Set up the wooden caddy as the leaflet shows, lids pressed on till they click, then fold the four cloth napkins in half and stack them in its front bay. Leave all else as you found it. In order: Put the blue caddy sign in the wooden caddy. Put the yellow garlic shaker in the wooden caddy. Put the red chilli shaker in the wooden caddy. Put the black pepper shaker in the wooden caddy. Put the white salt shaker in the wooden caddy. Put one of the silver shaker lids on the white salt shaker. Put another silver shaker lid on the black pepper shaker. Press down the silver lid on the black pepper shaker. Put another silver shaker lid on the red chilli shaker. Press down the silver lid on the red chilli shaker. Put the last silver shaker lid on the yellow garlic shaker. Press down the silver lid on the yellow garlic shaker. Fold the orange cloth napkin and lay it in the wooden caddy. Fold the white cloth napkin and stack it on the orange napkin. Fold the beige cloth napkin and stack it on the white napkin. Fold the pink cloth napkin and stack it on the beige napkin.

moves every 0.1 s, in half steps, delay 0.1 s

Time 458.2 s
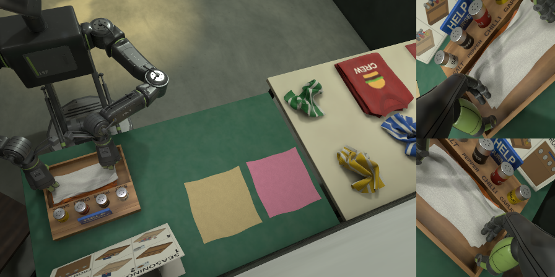C563 R381787349485596523550528418033t515525625i524575626m506571625r490540566l478539559e302743372 L432788371499595531479470593031t515476625i523429626m506430625r490460567l479461559e477749434

R508460502476506486500t500489500i500503500m500508500 L501462497470496499500t500510500i500492500m500490500
R504462500477504488500 L498462496470496499500
R503464501480502488500 L496464497471494498500
R502470504483502489500 L497468499476496497500
R502476504486502492500 L497476499483498498500
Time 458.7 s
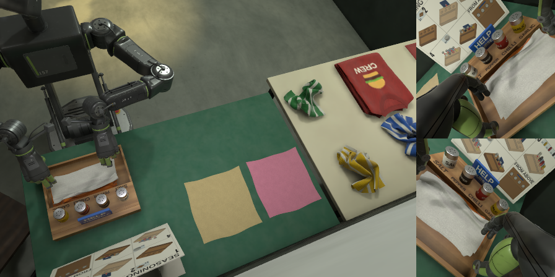C563 R383778349497600504549505413050t515514625i524579626m506579625r490540566l478539559e296740373 L432779369500600505475495597050t515485625i524421626m506421625r490460567l479461559e482748439

R501484502490502494500 L500484500488498500500
L500492500
hold
hold
hold
hold
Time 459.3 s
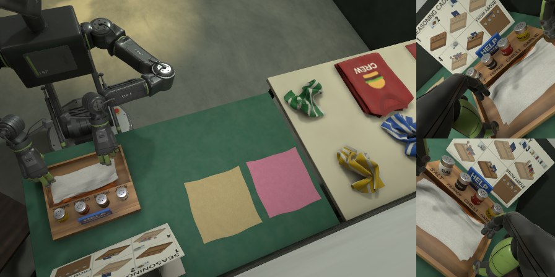C563 R383777348499600501548502412050t515514625i524579626m506579625r490540566l478539559e295740373 L432778368500600502474498597050t515485625i524421626m506421625r490460567l479461559e482747440

hold
B501504500
B503512500
R504498503 B506520500
B508528501
B510535501
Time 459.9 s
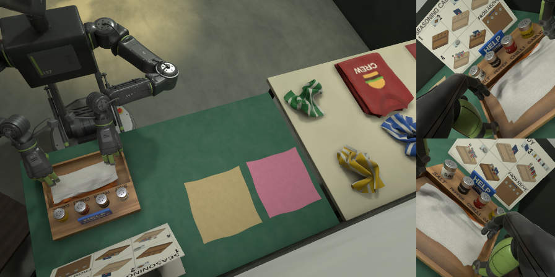C563 R391777349499600502548502412050t515514625i524579626m506579625r490540566l478539559e304740374 L440778369500600502474498597050t515485625i524421626m506421625r490460567l479461559e490747441

B512543501
B513548501
B514553501
B516558501
B518562501
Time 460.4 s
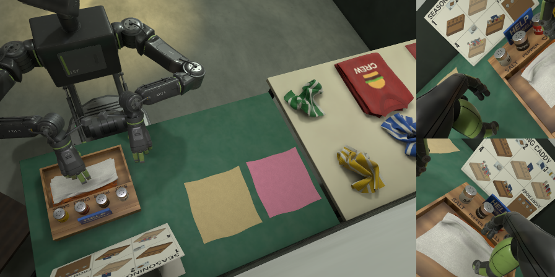C563 R423777353499600501549502413050t515514625i524579626m506579625r490540566l478539559e333740377 L472778373500600502474498597050t515485625i524421626m506421625r490460567l479461559e519747444

B518564501
B518566502
B518568502
B518567501
B518565501
